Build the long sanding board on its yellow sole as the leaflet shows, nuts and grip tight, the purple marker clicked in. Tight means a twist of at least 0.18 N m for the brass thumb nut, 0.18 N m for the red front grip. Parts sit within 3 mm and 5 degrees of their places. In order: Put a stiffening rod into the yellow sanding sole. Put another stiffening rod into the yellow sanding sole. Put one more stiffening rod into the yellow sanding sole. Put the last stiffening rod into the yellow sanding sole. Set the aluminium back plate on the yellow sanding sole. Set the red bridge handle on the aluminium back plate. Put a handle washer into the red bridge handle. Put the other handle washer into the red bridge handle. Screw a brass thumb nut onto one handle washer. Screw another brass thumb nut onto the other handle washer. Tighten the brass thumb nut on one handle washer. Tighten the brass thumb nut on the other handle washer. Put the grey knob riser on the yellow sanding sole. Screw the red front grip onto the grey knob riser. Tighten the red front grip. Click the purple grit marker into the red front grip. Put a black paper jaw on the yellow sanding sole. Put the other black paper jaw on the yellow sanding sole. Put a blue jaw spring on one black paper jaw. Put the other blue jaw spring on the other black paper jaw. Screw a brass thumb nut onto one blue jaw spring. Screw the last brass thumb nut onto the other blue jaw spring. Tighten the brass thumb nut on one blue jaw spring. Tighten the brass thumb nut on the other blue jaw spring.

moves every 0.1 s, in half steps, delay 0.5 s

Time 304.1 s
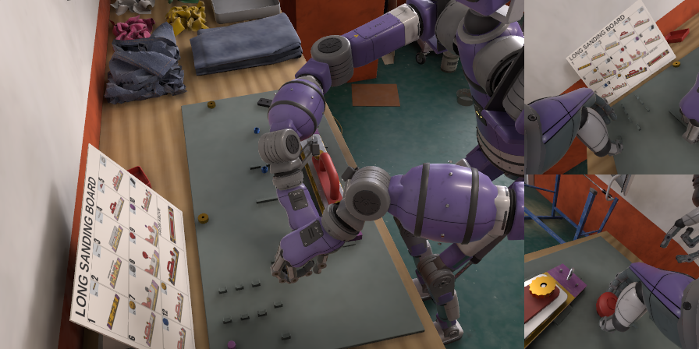C545 R510721420500600500535500406043t515516625i524574626m506574626r490540566e531662506 L505692378500600500598500519038t515480624i524427625m506427625r490460566e602640365

Rr500500497
Rm500491498
Ri499491498r500500497
hold
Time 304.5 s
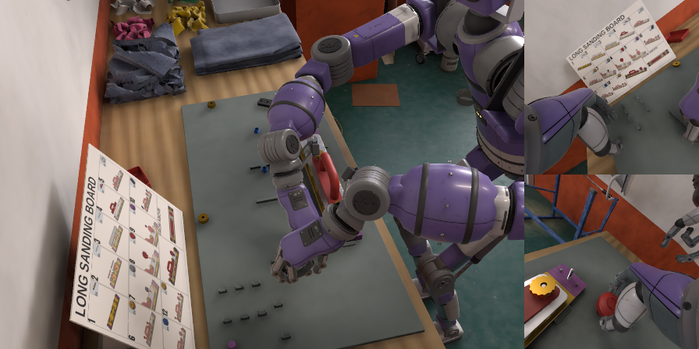C545 R510721420500600500535500406040t515518624i524573625m506573625r490540564e531662506 L505692378500600500598500519038t515480624i524427625m506427625r490460566e602640365

Rt502517497r500501497
hold
R500496500
R500486500r500501498
R500474500
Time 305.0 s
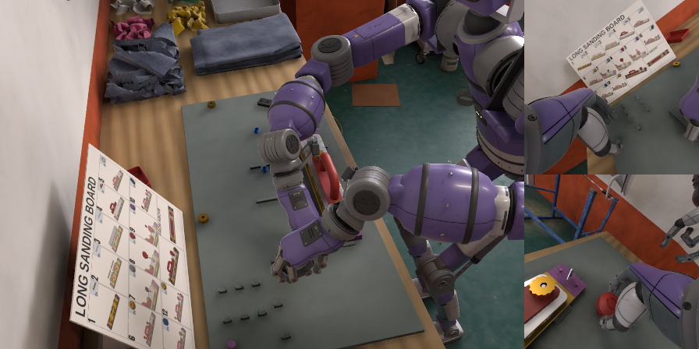C545 R510721420500600500535500406040t515518624i524573626m506573625r490540560e531662506 L505692378500600500598500519038t515480624i524427625m506427625r490460566e602640365

R500462500
R500462500
hold
hold
R500500500
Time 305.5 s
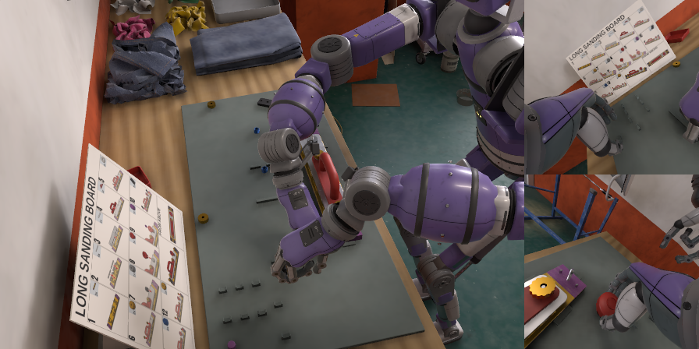C545 R510720420500600500535500406040t515518624i524573625m506572625r490541557e531661507 L505692378500600500598500519038t515480624i524427625m506427625r490460566e602640365

hold
R496498514500498500500
R488496536500494500500e489494530
R481492566500488500500e481492555
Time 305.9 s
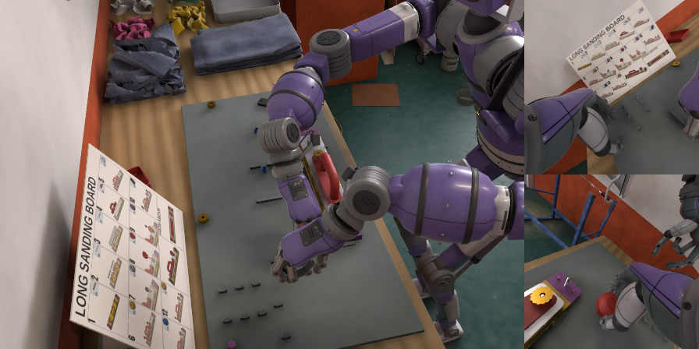C545 R510714420500600500535500406040t515518624i524573625m506572625r490542556e530658508 L505692378500600500598500519038t515480624i524427625m506427625r490460566e602640365

R482486593500478500500e479494574
R486482608500468500500e483496580
R491478612500460500500e487494576
R498478611501456498500e492494567
R501474608501454498500e496494562
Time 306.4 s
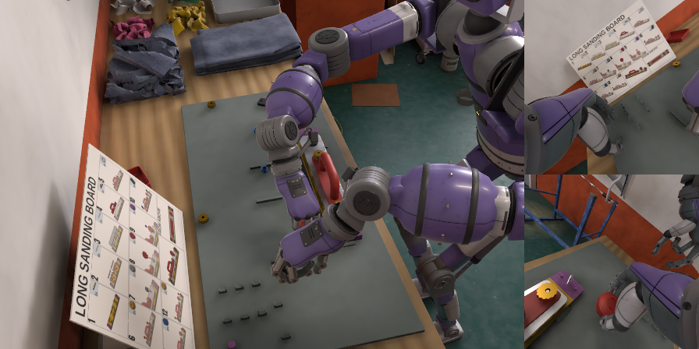C545 R509713423500600500536500407040t515518624i524573625m506572625r490542556e529658510 L505692378500600500598500519038t515480624i524427625m506427625r490460566e602640365

R506472608501450498500e498488556
R510472608501448498500e500486553
R513474607503446499500e503486552
R517476602503446499500e505486551
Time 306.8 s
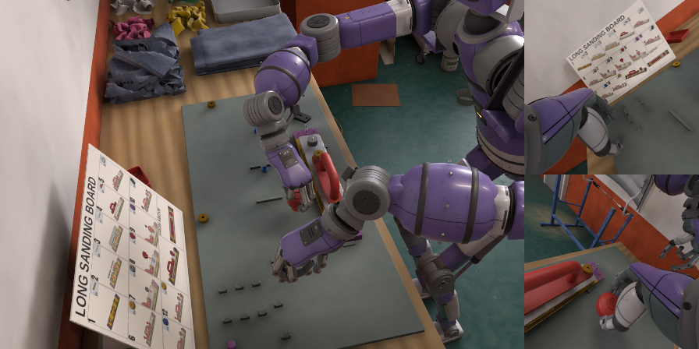C545 R506710444499600500555500416040t515518624i524573625m506572625r490542556e525656527 L505692379500600500598500519038t515480624i524427625m506427625r490460566e602640365

R522478600503446499500e507488552
R529478599503446499500e510486555
R535484591503450499500e514492557
R543494579501458498500t500517497r500501500e514496555
